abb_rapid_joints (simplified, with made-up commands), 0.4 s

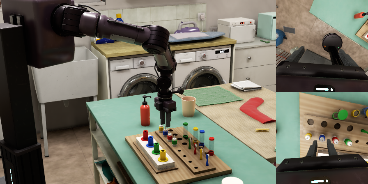R joints 71 45 -108 78 -56 -7 134, 480 -292 101, 0 0 -100, -19 -98 0, 30. L joints -1 135 22 124 -73 46 141, 369 300 534, 0 0 -100, 0 -100 0, 110. Torso joints 921. Base. Camera -718 -1385 809, 65 69 -32, 72 -69 -3
T_ROB_R: MoveAbsJ [71.5,45.4,-108.5,78.2,-56.4,-6.7,133.8], v10, fine, tool0;
T_ROB_R: g_MoveTo 30.2;
T_ROB_L: MoveAbsJ [-1.2,135.0,21.7,124.3,-73.2,46.0,140.9], v10, fine, tool0;
T_ROB_L: g_MoveTo 110.0;
Set_torso [921.2];
Set_base [0.0,0.0,0.0];

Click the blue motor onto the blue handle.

T_ROB_R: MoveAbsJ [68.3,43.3,-108.7,74.1,-53.2,-6.7,132.1], v80, fine, tool0;
Set_base [0.0,-0.2,0.0];
